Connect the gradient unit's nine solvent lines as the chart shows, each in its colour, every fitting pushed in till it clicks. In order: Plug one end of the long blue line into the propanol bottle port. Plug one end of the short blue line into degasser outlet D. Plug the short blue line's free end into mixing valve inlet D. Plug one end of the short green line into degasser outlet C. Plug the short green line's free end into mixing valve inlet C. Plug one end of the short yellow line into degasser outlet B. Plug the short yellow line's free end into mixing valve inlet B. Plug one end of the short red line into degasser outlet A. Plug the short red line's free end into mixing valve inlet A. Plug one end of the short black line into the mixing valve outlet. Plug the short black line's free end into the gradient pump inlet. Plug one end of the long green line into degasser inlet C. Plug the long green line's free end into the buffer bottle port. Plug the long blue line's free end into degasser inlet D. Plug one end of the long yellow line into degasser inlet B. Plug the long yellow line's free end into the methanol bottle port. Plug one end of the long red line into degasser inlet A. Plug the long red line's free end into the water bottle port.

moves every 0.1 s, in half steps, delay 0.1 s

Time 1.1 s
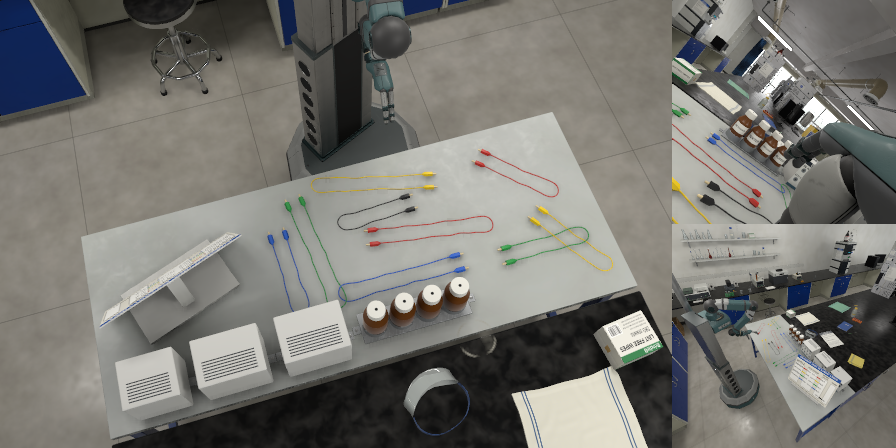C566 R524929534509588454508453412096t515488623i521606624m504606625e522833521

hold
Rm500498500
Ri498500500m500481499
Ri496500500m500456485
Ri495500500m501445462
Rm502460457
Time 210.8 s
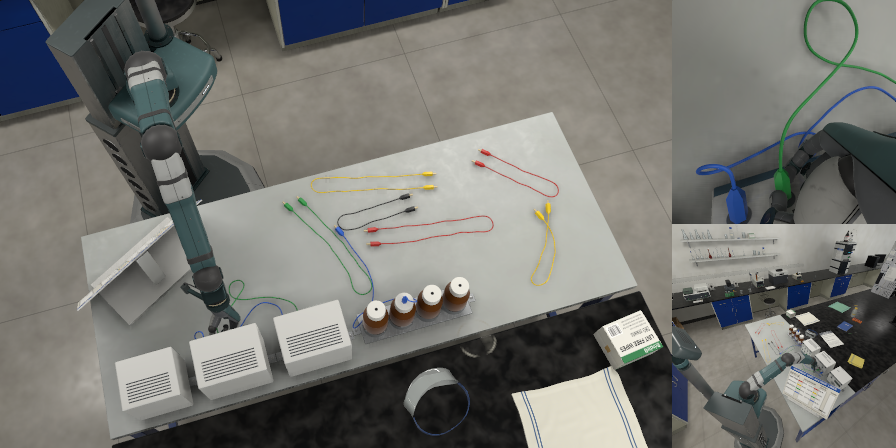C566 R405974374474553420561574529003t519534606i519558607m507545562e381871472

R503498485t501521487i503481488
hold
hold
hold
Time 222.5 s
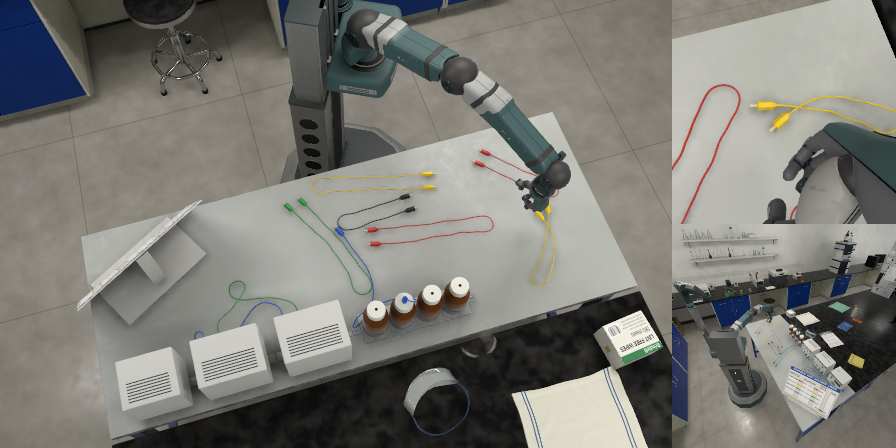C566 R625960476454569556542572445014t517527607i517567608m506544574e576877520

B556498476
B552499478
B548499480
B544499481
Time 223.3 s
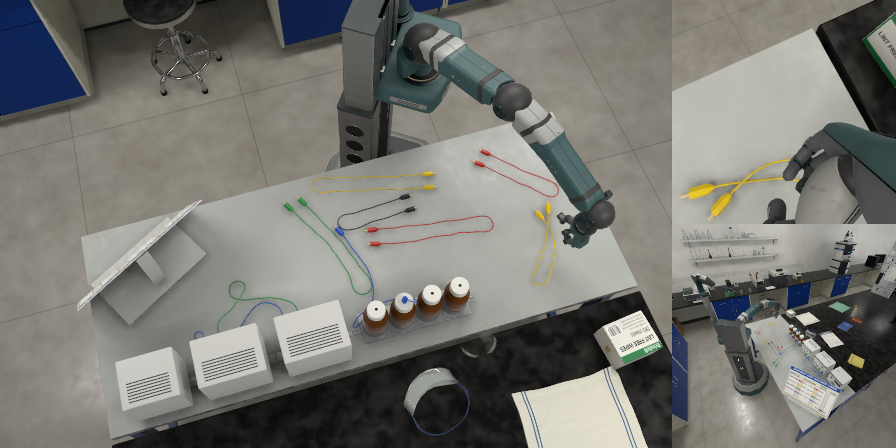C566 R647960451461569561536572441014t517527607i517567608m506544574e602877502

B518499493
R499500501 B513500495
B508500496
hold
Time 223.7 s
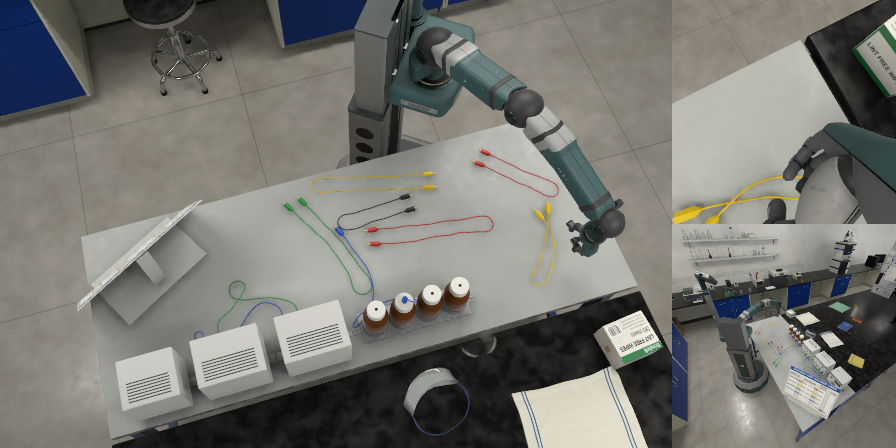C566 R652960446462569561535572440014t517527607i517567608m506544574e608877498

hold
hold
hold
hold
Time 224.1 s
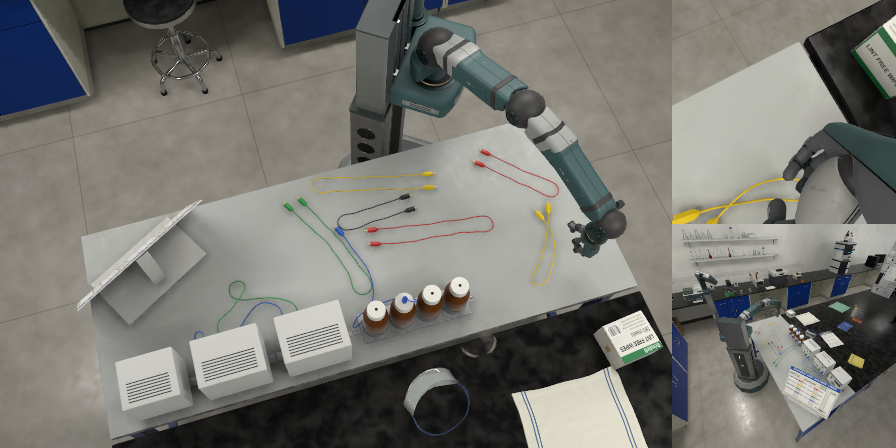C566 R652960446462569561534572440014t517527607i517567608m506544574e608877498

hold
hold
hold
R496502510503518506500
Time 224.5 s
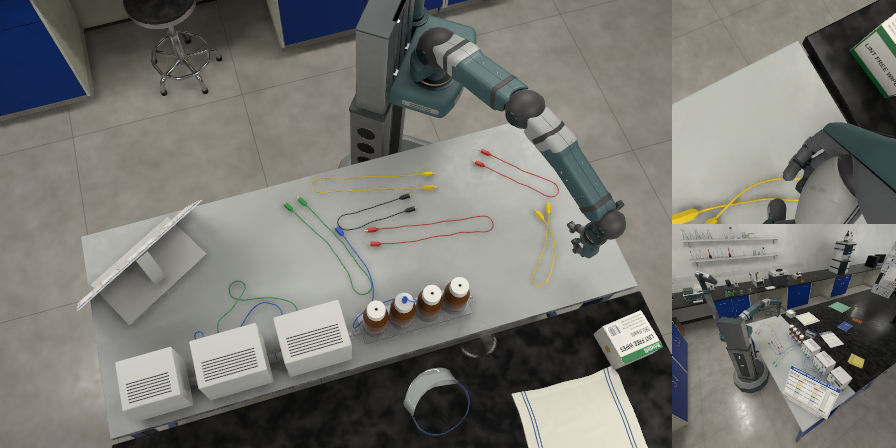C566 R652960445462569562534572440014t517527607i517567608m506544574e608877498

R493502521505536513500
R491502530508548518500
R489504534508552521500
R488506536508554524500
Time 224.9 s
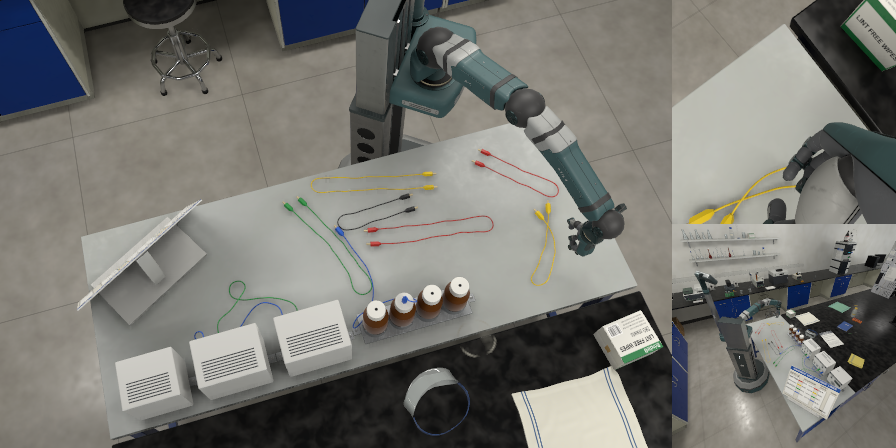C566 R651960449472565571515576437014t517527607i517567608m506544574e608876498

R488506538505556527500
R488506538504556528500
R490506537502554530500
R490508540501552531500
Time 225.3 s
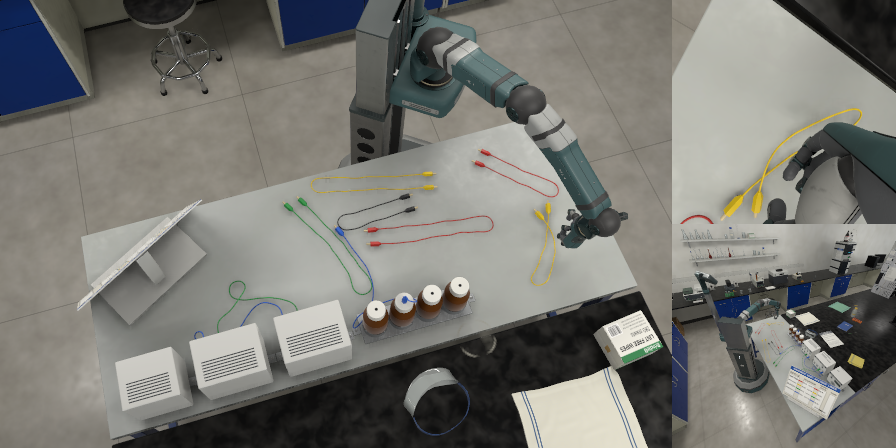C566 R649961457491559581476577441014t517527607i517567608m506544574e608873499

R490510540501550534500
R491510541499550535500
R492512540498548537500
R492512540497546538500
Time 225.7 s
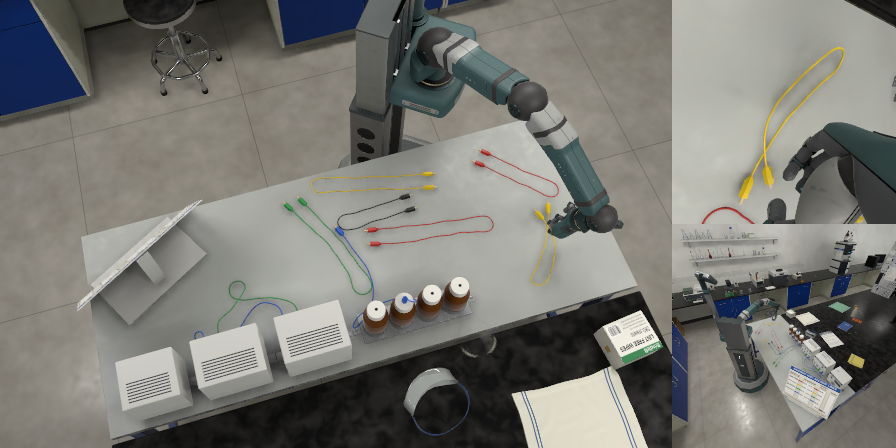C566 R647963467510559580435565460014t517527607i517567608m506544574e609871501

R492514540494546541500
R492518540491544541500
R494520538490542543500
R495524534490540546500
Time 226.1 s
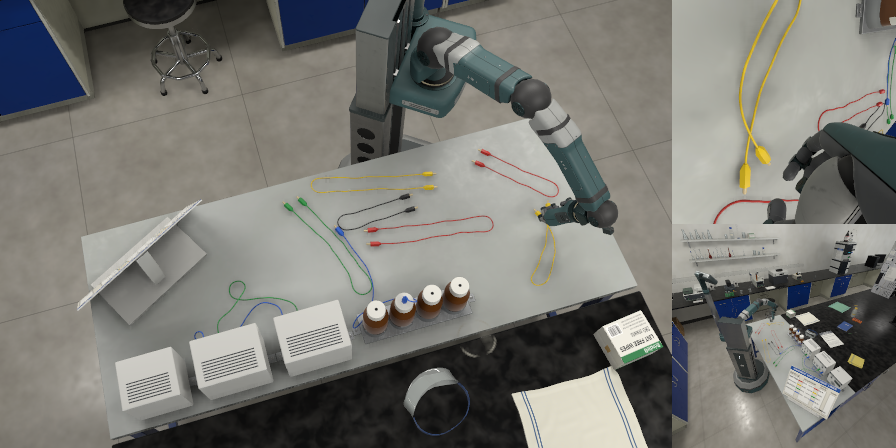C566 R646966473516565574413544480014t517527607i517567608m506544574e611872502

R496528527488538544500
R499528521488534541500
R499528516488528536500
R499534510491520527500
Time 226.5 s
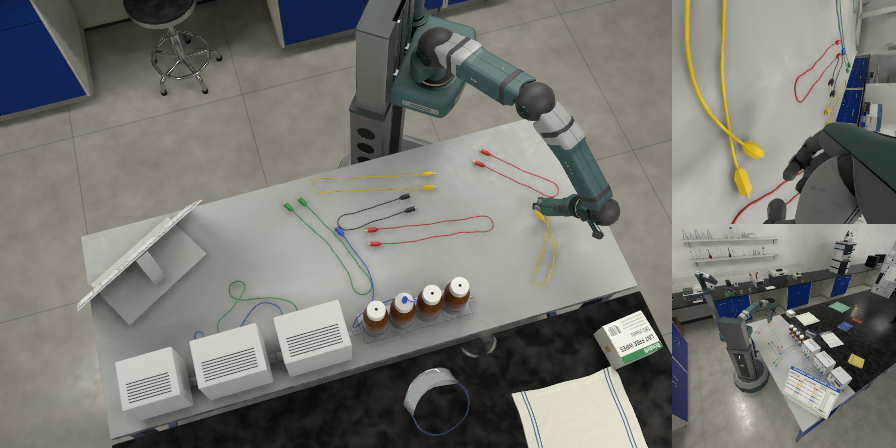C566 R645972479514576563401514504014t517527607i517567608m506544574e615878503

R499536504493514519500
R500524500
R500508500500502503500
hold
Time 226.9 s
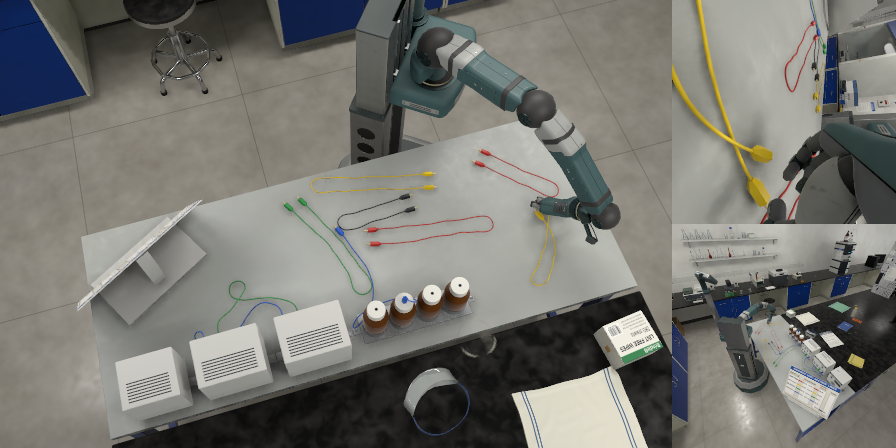C566 R645978480509581558401500515014t517527607i517567608m506544574e617886503

hold
R500508500
R500516500499500499500
R500526500
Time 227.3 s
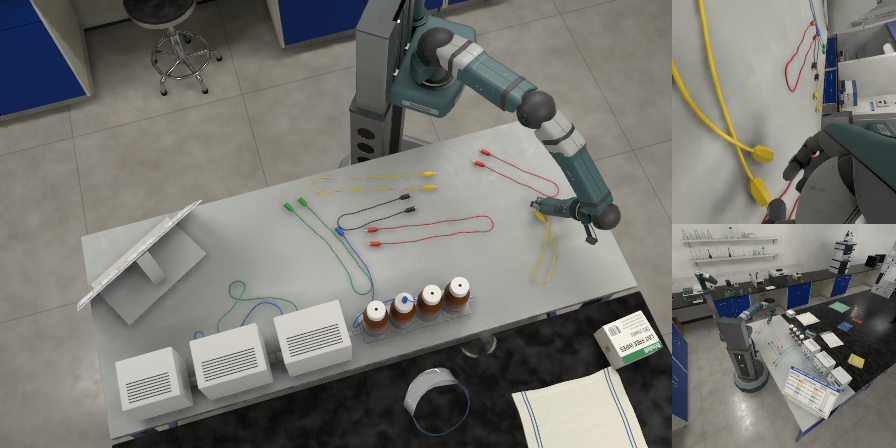C566 R645980480508581558401500515014t517527607i517567608m506544574e618887503

R501530499
R500528500
R500520500
R500510500
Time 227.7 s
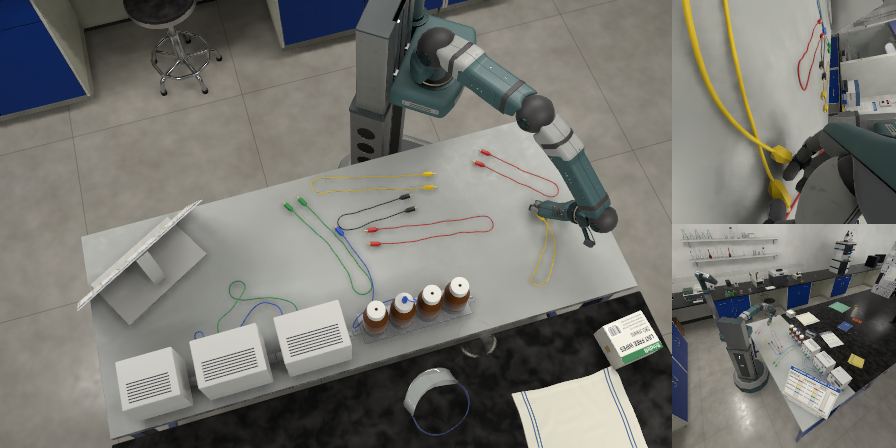C566 R645985480509581558401500515014t517527607i517567608m506544574e618891503

hold
Rt501505500i501495500
hold
hold
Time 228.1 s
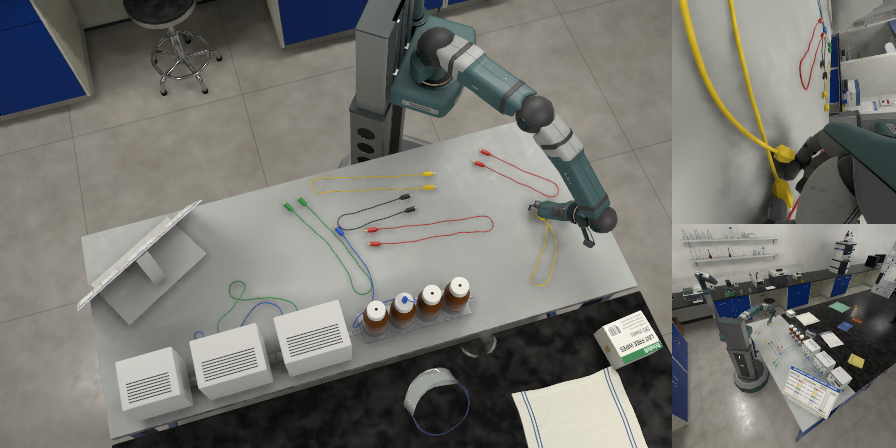C566 R645985480509581558401500515013t517528606i517567607m506544574e618891503

Ri500496501
Ri500496501
Rt500498501i500496501
Rt500496501i500498501
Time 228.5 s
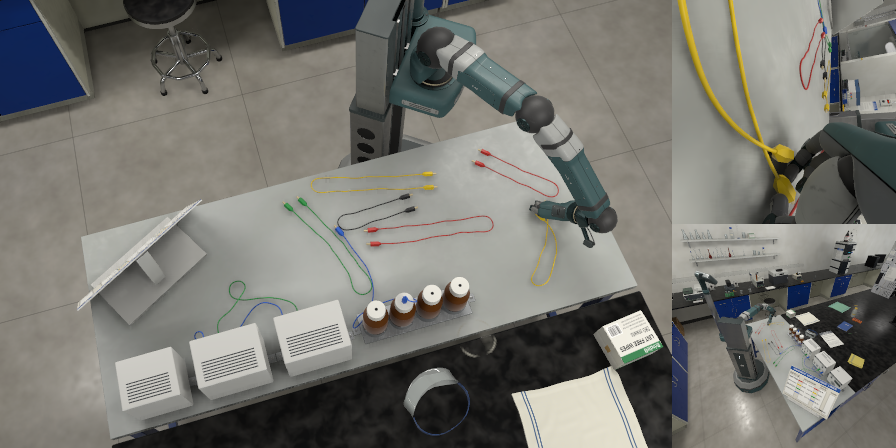C566 R645985480509581558401500515006t517532606i518562607m506544574e618891503

Rt500501500i500499500
Rt501504499i501497499m500500498
Rt501506498i501495498m500500497
Rm500500497
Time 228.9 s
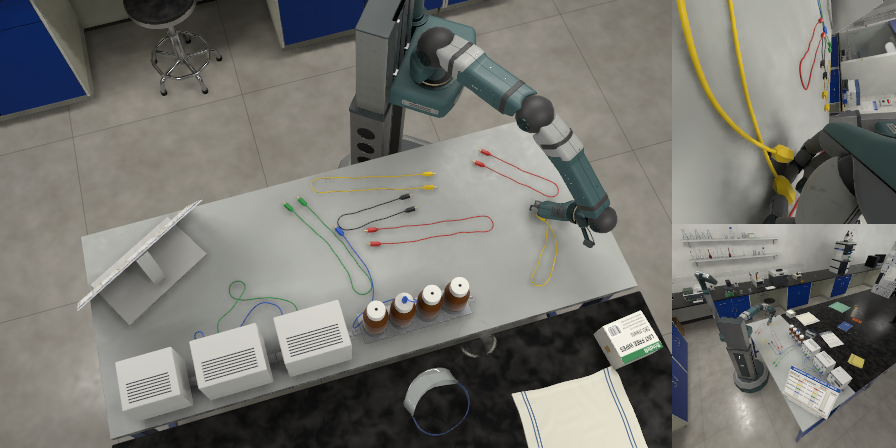C566 R645985480509581558401500515006t517532606i518561607m506544573e618891503

Rt501504499m500500497
Rm500500497
Rt501504499m500500497
Ri501495499m500500497
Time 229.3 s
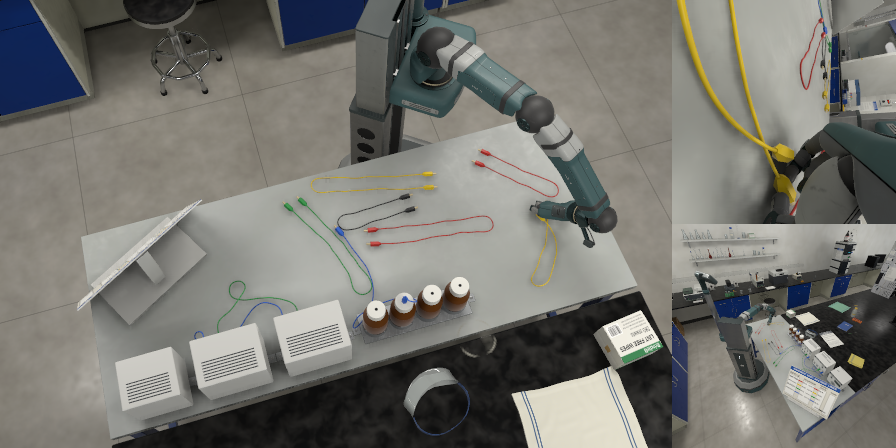C566 R645985480509581558401500515004t517533605i518560606m506544569e618891503

R499502499t502509496i502490496m500500497
R499492499t502516492i503485492
R500476500t502519490i503482490m500501498
R500462500501498499500t502518491m500501498
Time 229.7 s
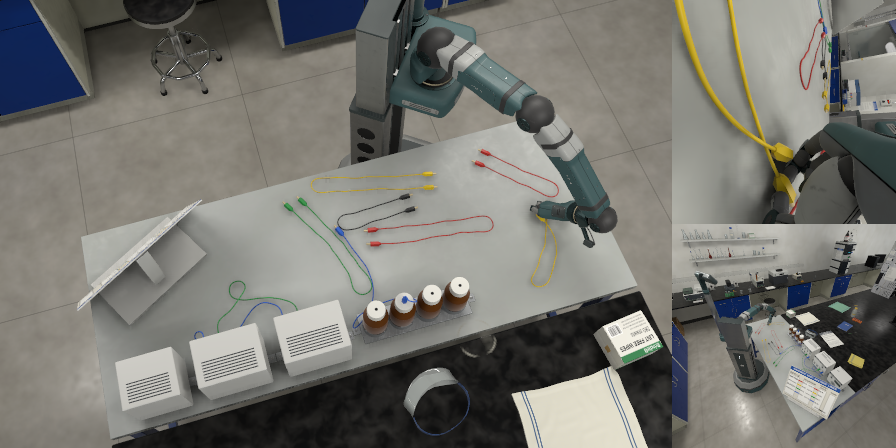C566 R645984480509581558401500515002t518535605i518559607m506544565e618889503

R499452499507490487500t501513494i503486493m500501497
R494446494515478473500t500508496i501490495
R491442495520468461500
R489438495522460457500t500511494i502488493
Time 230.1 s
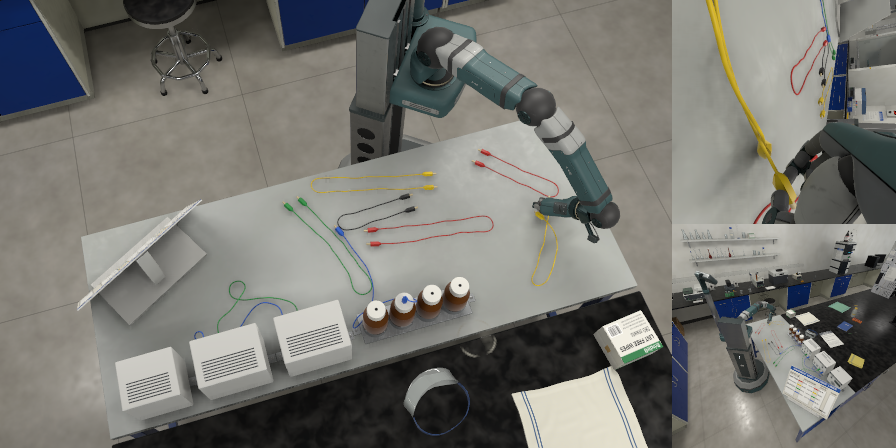C566 R645975480512577562401509507002t518535606i518559607m506545563e616881503

R490436493523458456500t501513493i503487492
R488436492520456456500t501515492i503485491
R488436492520454456500t502517490i504483489
R488434492519452457500t502519489i504482488
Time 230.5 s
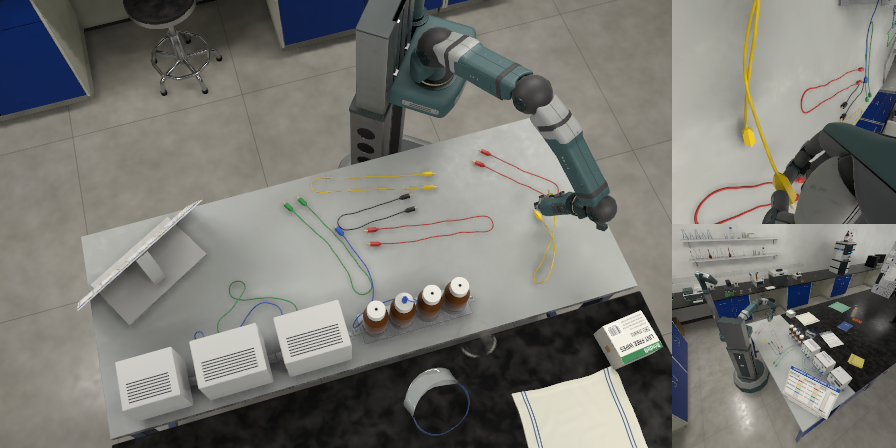C566 R642962479513562577410541483002t518535606i518559607m506545562e611868504

R488436492517452459500
R489436495515450459500t501519489i504481487
R489436495513448460500
R487436493515448461500
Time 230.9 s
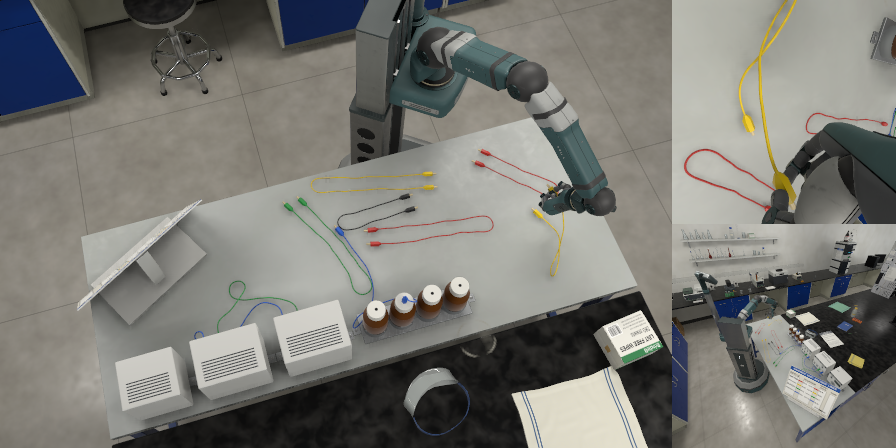C566 R639946478499548587442571460002t519535605i519559607m506545562e604855507

R488438492513446463500
R490436493512446464500t501517490i504482488
R489436495509444464500t500514493i503485491
R487436496509444467500t499510495i502488493
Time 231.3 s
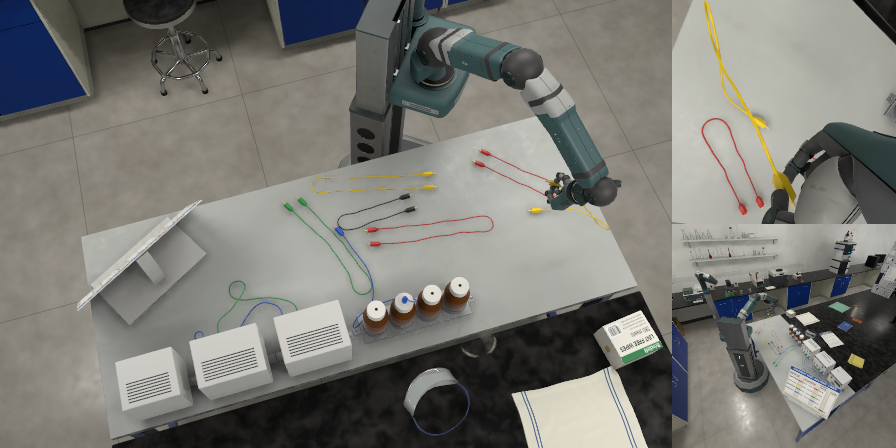C566 R636932476477544587480585451002t519535605i518559607m506545562e600847510

R487436496509442467500t499508497i502490495
R487436496508442469500
R489436497506440470500
R487436499505440472500
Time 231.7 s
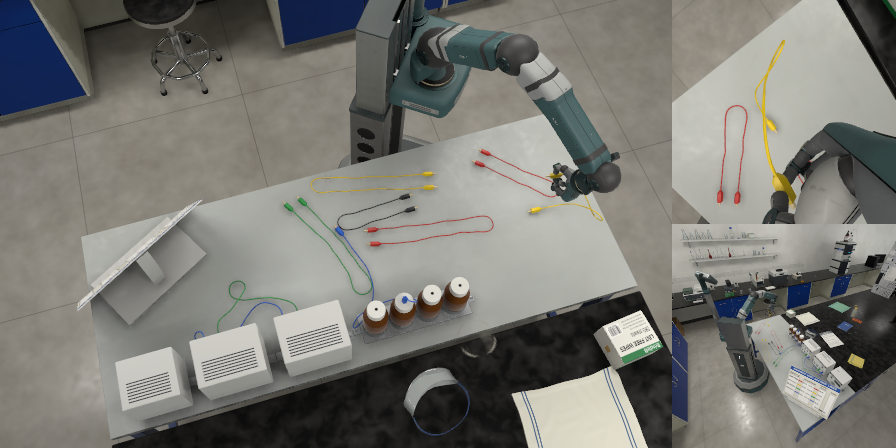C566 R633921475456547576516588455003t518534606i518559608m506545562e597841514

R489450497504454479500
R494474497504476490500
hold
R501502499500500500500
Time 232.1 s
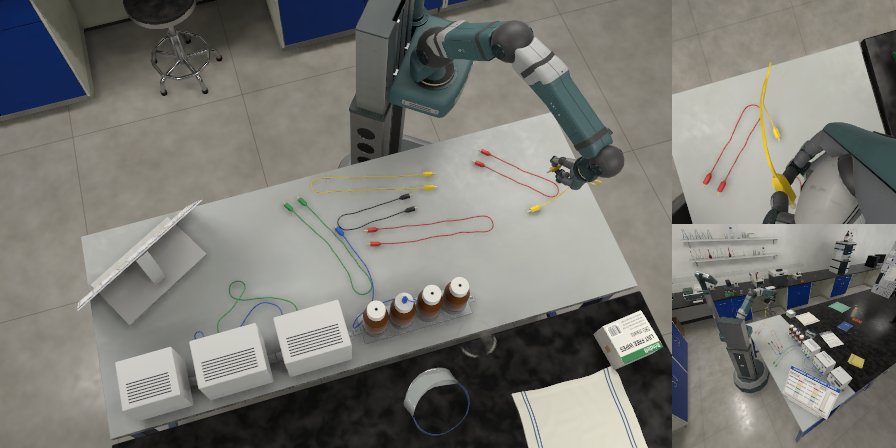C566 R630911474441553561542585467003t518534607i518559608m506545562e595837518

hold
hold
hold
R494474500501476490500
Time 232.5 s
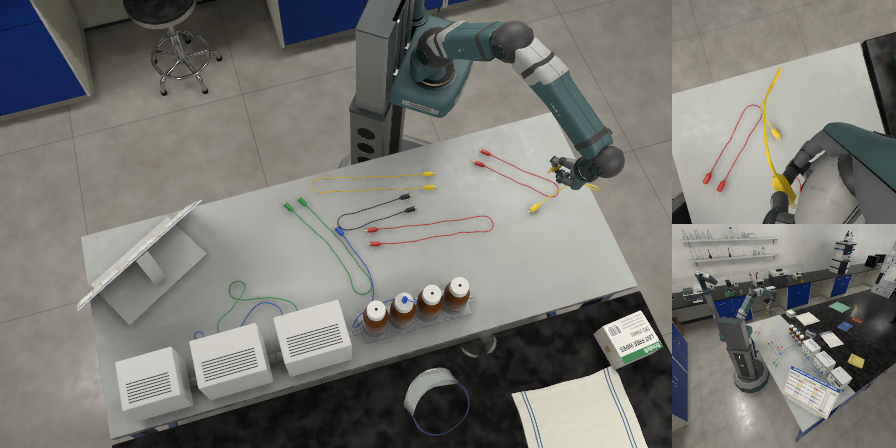C566 R630911474441553561542584467003t518534607i518559608m506545562e594836518

R489448500502450480500
R484434502502438474500
R483436500502438477500
R484436499501438479500
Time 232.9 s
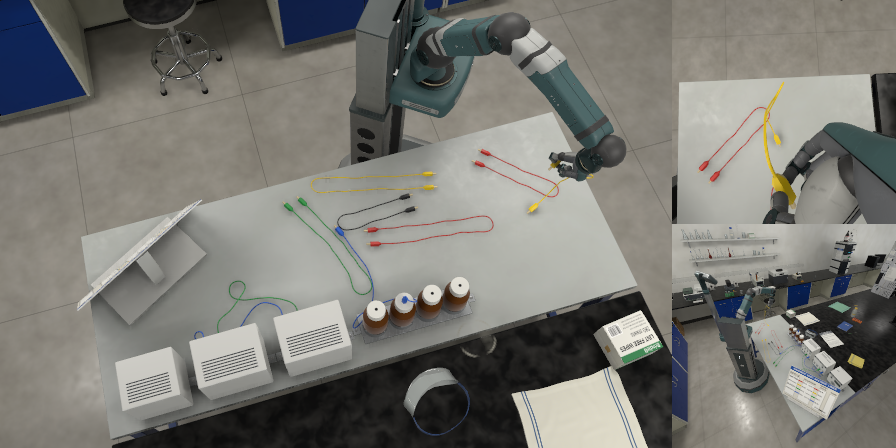C566 R628902473432562540561578485003t518534607i518559608m506545562e590830524

R483436500500436480500
R482436502500436480500
R480434500498436482500
R479436499497436483500
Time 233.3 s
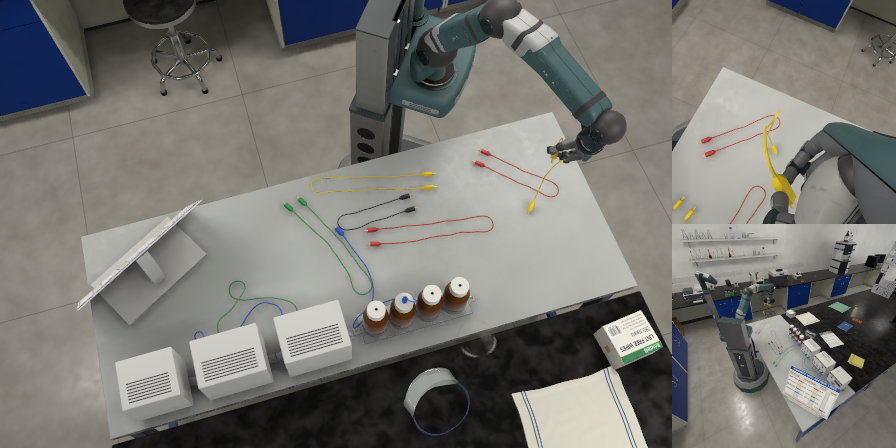C566 R624890472430571511572569512003t518534607i518559608m506545562e586826529

R479436499495436485500
R477436501495436485500
R476434499494436486500
R474434498493436487500
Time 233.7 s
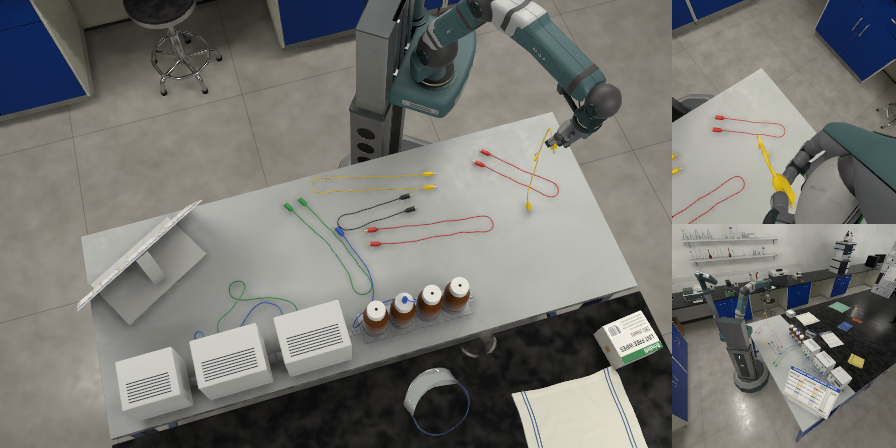C566 R620875471444579474565561546003t518534607i518558608m506545562e578819540

R474434498491436489500
R473436496491436492500
R473436496490436493500
R472434495487436493500
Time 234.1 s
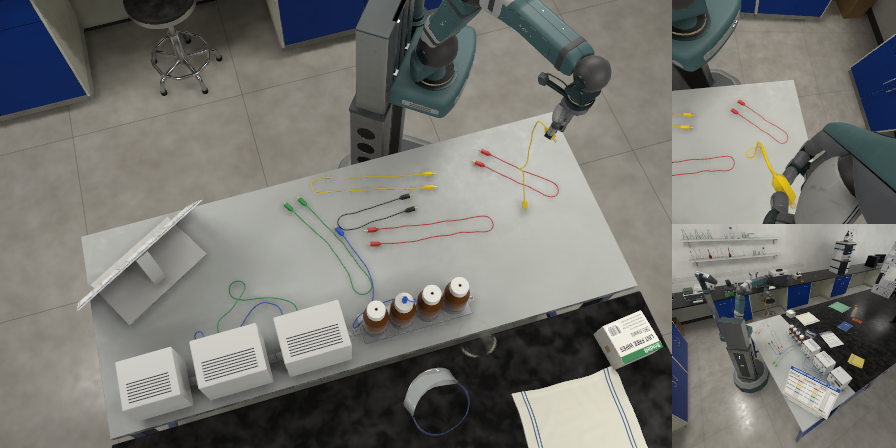C566 R615862469469580448542560568003t518534607i518558608m506545562e571816547

R469434495486436495500
R467434494486436498500
R469438492484440499500
R470444491486446500500
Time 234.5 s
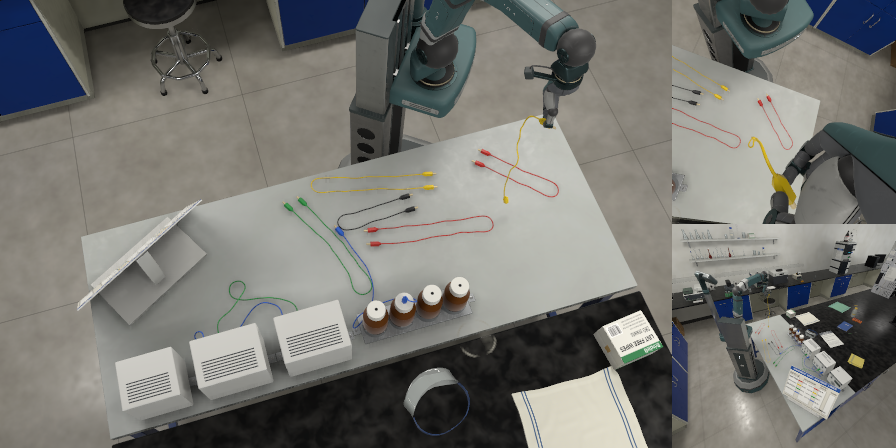C566 R611849468496575434515566574003t518534607i518558608m506545562e567815553

R473452491487456502500i502490494
R484472493492474500500
R493490496
hold
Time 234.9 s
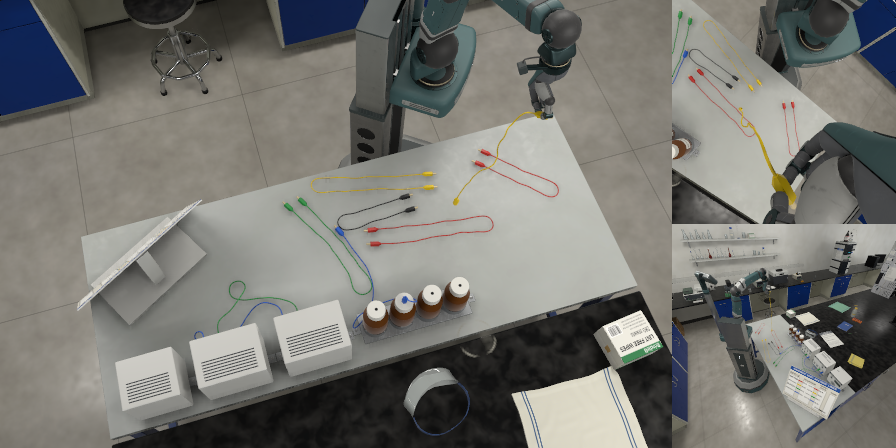C566 R607840466517569429492572569003t518534607i518558608m506545562e564814557

R499500499500500500500
hold
hold
hold
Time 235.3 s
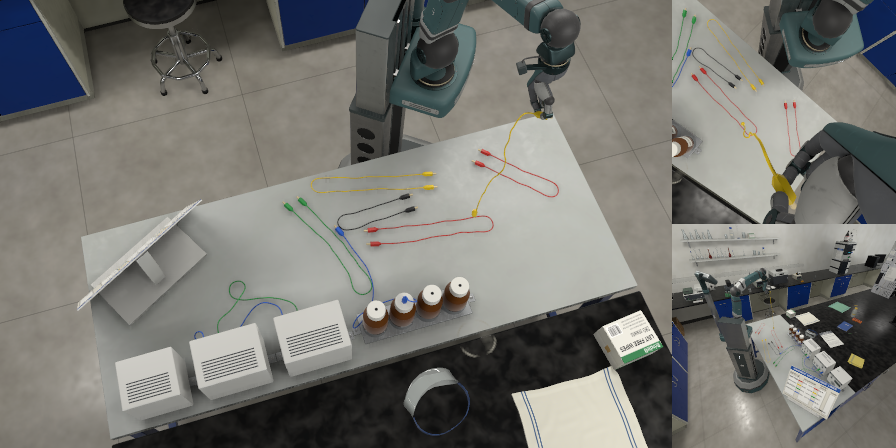C566 R607839466517569429491573568003t518534607i518558608m506545562e563814557

hold
R490502502500502500500
R479504505500504500500
R466504506500508500500
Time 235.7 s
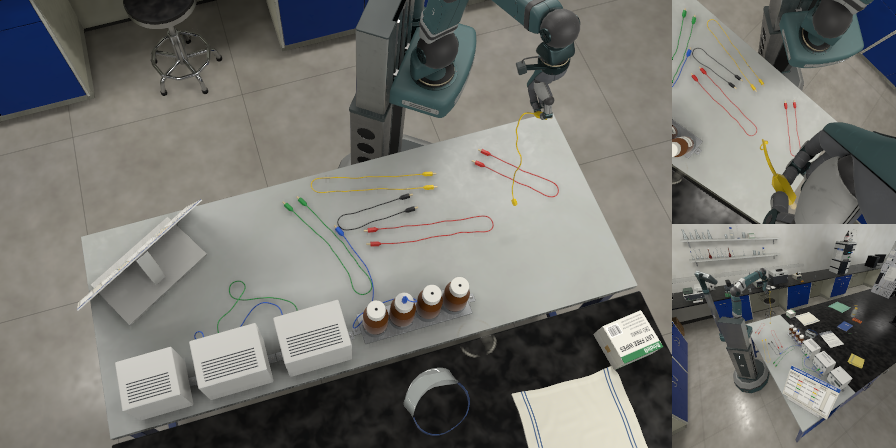C566 R606840466517569429492573568003t518534607i518558608m506545562e563814557

R456506511500510500500
R441510513500514500500
R427512516501516501500t500511494i503488493
R410514519501522501500t500514493i503486492
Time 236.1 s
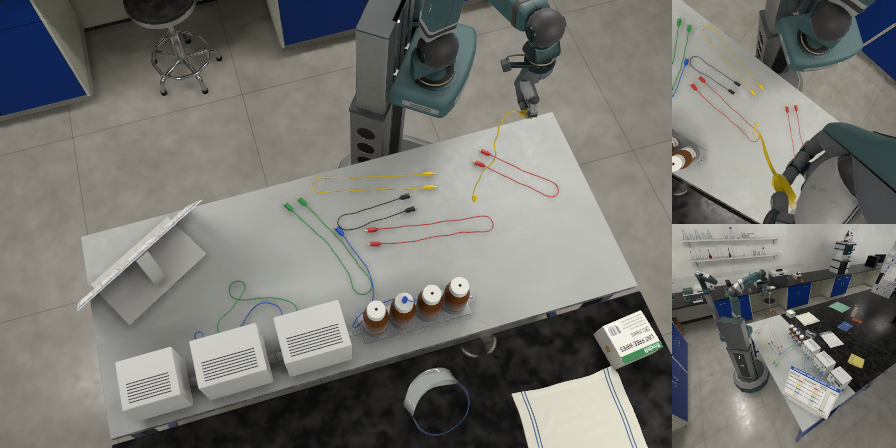C566 R595842468511568428498573569003t518534607i519558608m506545562e559814565

R399514519504526501500t500516491i501485490
R399514519513528504500t502517490i500484489
R401514516520528505500t503519489i502482487
R400514515516530504500t504519489i503481486
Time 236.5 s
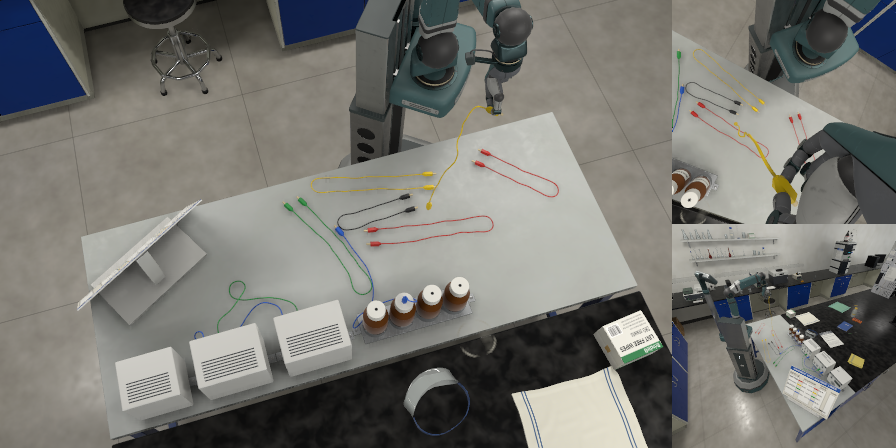C566 R575845473497572431509569572002t516535606i519558608m506545562e558814570

R393516517507534501500
R387516514503536500500
R386516504500538500500
R387518500500538500500
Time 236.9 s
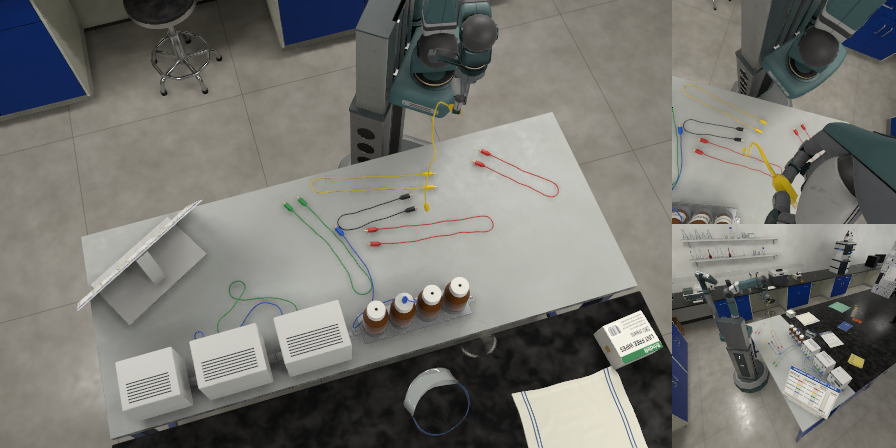C566 R553848476481576437525565571002t517535605i519558608m506545562e560814572

R390518508500536500500
R393516528500536500500
R398516543500536500500
R399518536496534502500
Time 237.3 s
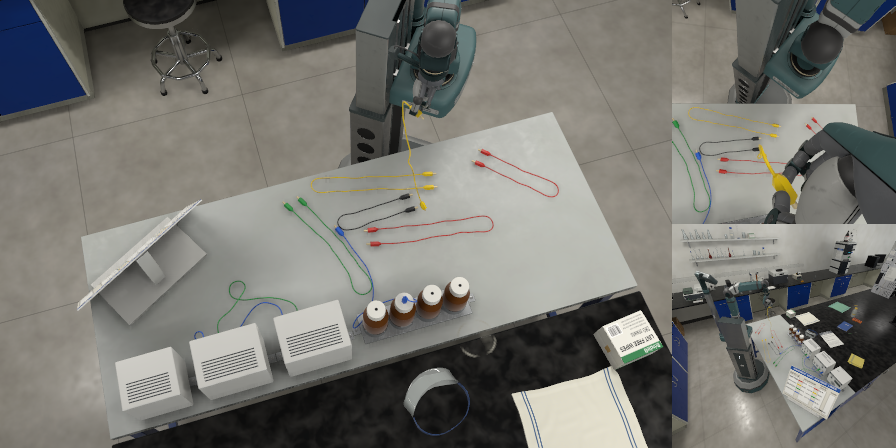C566 R530852480465576444543565562002t517535605i519558608m506545562e562814573

R399520517492532503500
R397524498489530506500
R395528486487526507500
R393530478490524504500
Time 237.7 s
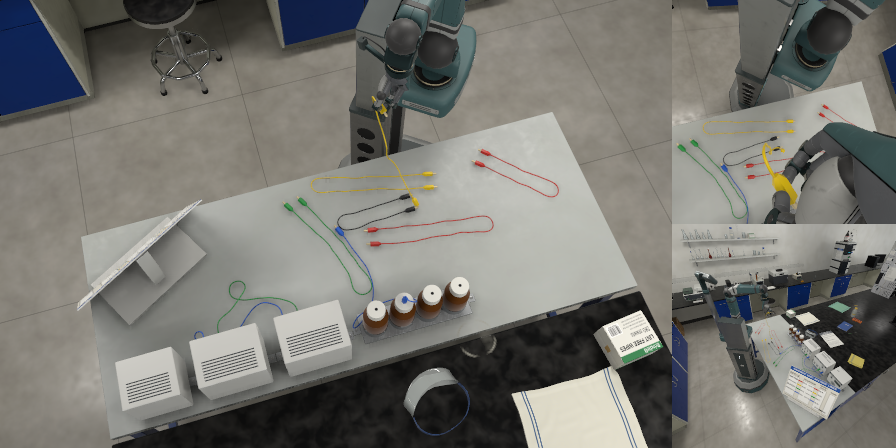C566 R510856482452571449553570548002t517535605i519558608m506545562e562814569

R397532471494520503500
R421538444499510501500
R450544416500498500500
R468550403499494501500
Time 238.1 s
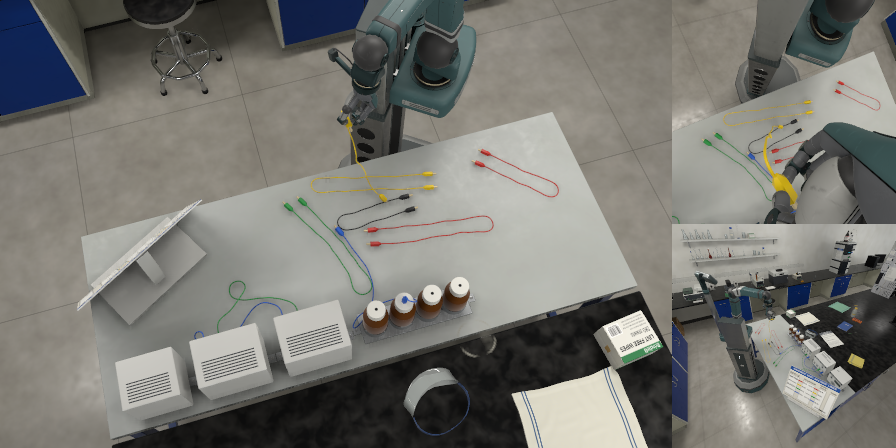C566 R493862475446569452557572540002t517535605i519558608m506545562e556814560

R474556400499492501500
R476560403499492501500
R475562404499494501500
R477566406499494501500
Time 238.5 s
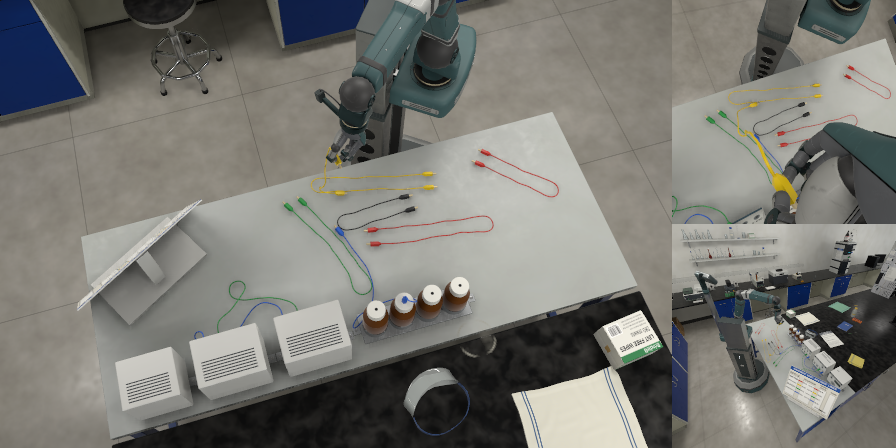C566 R487875453448569450555572543002t517535605i519558608m506545562e545819539

R478570407499494501500
R480574411
R481576413499496501500
R482578414499494501500
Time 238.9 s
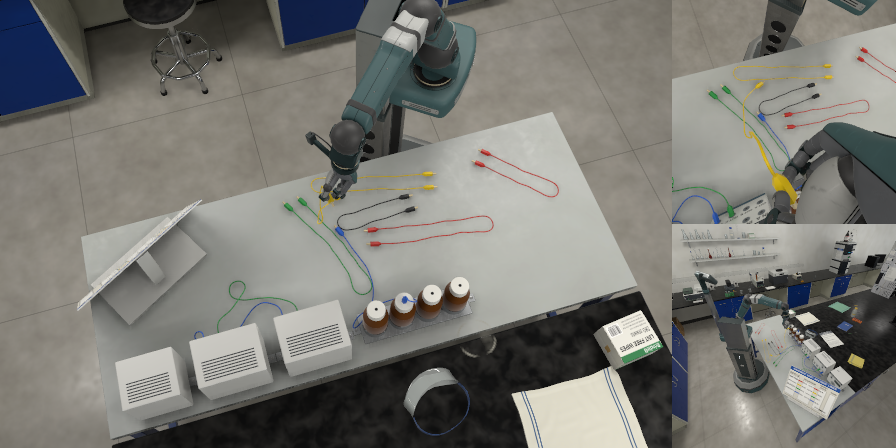C566 R482887437450569449554572544002t517535605i519558608m506545562e538826526

R481580416
R481582418499496501500
R481584421
R480590428493496504500
